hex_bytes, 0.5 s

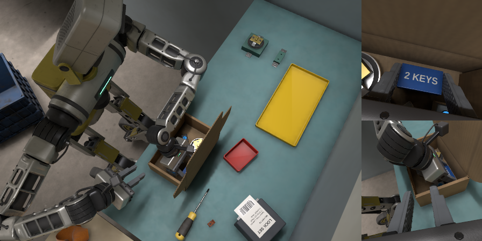R -164 901 226, 55 59 59, 74 0 -68, 26. L -2 1071 282, 48 82 -31, -55 0 -84, 61. Base. Camera 1099, -3 91 41, 100 3 0

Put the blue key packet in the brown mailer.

800800800800800800C3C7E78008288028088015B3800800800
